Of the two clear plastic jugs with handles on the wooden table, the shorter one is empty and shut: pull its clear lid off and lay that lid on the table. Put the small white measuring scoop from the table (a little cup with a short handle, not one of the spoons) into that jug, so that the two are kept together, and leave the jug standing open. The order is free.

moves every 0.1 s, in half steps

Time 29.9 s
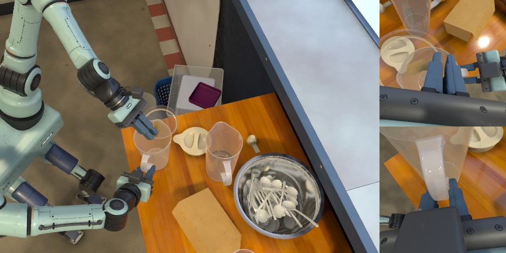C560 R465761362527554580595498470022e379707308 L474725373560570462447499415009e393661449

L598504579498518498500e531530542
L595518572498516498500
L593538560497514496500
L596562555498510498500
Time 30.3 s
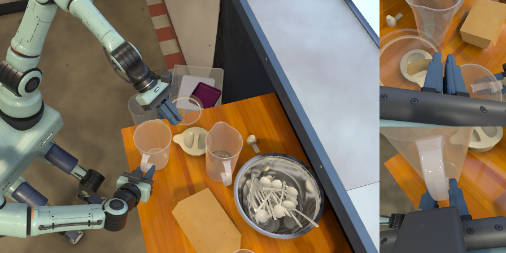C560 R465761362527554580595498470022e379707308 L490729385557569455439498421009e400668458

L602584555500510498500
L604594552500508498500
L603596550500508498500
L601594551498508498500
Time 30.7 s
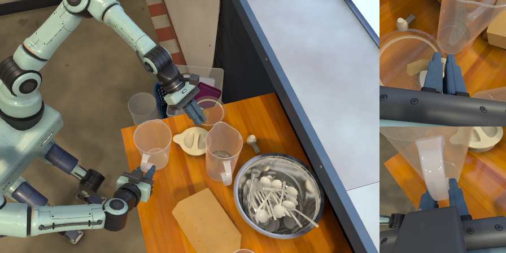C560 R465761362527554580595498470022e379707308 L508745394554568451435498424009e416687466

L604592552498508498500
L604592552498508498500
L590592546500506498500
L562590533500504498500
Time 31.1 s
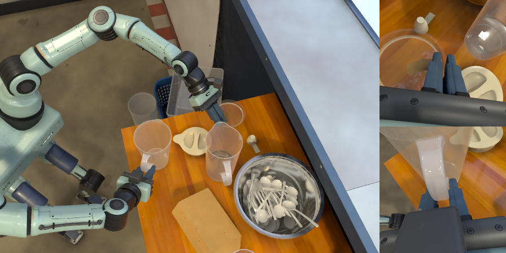C560 R465761362527554580595498470022e379707308 L525761402552568448431497428009e428712468

L536580521
L516564510
L507544505500500498515
L500524502
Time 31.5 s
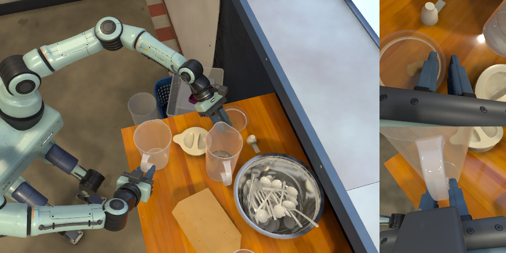C560 R465761362527554580595498470022e379707308 L528772403552567447430498428024e431722466

hold
hold
hold
hold
L504474499
